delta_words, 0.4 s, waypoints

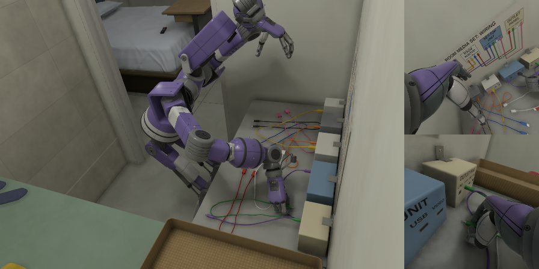R 185 1019 758, 33 94 -11, -31 0 -95, 1, tips 17 34 106, 19 57 108, 7 43 74, -10 41 66. L 193 533 1106, 0 100 0, -92 0 38, 96, tips 15 12 123, 21 -106 124, 4 -106 125, -13 -107 122. Base. Camera 1015, -9 62 78, 99 15 0

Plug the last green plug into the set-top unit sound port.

R away 1 tipaway 0 close 1t501508496i502492495m500500495r500500495 L right 0
